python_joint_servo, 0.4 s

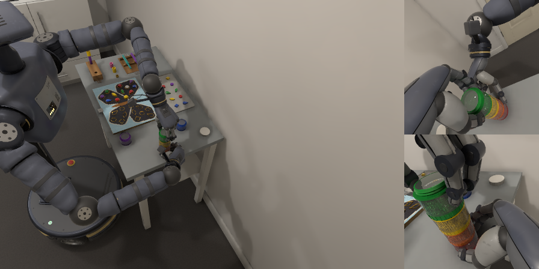R joints 52 28 -55 71 108 -62 -7, 552 -28 22, -52 56 -64, 74 68 0, 40, tips 16 16 124, 24 73 125, 6 71 125, -10 43 56, -22 42 51. L joints 99 26 -101 99 80 -49 29, 542 -21 132, 0 1 -100, -64 77 1, 41, tips 15 -17 124, 24 -74 125, 6 -74 125, -10 -42 56, -22 -41 51. Torso joints 621. Base. Camera 598 -685 1021, 9 60 -79, 99 0 11
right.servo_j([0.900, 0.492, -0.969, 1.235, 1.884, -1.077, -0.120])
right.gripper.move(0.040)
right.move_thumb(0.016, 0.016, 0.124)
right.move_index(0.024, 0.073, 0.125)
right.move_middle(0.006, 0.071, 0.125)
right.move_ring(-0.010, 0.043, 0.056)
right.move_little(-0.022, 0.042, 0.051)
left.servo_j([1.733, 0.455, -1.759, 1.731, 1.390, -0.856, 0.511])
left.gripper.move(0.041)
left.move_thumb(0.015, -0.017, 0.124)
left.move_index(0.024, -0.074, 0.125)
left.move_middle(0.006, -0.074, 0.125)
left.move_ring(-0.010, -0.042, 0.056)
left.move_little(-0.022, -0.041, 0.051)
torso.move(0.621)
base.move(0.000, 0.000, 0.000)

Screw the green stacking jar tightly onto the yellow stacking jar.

right.servo_j([1.010, 0.324, -0.977, 0.910, 1.950, -1.372, -0.401])
right.gripper.move(0.025)
right.move_thumb(0.018, 0.059, 0.109)
right.move_index(0.021, 0.049, 0.118)
right.move_middle(0.006, 0.051, 0.117)
right.move_ring(-0.011, 0.043, 0.056)
left.servo_j([1.587, 0.430, -1.582, 1.489, 1.872, -0.984, -0.489])
left.gripper.move(0.026)
left.move_thumb(0.018, -0.059, 0.109)
left.move_index(0.022, -0.053, 0.119)
left.move_middle(0.005, -0.052, 0.117)
left.move_ring(-0.010, -0.043, 0.056)
left.move_little(-0.021, -0.041, 0.051)
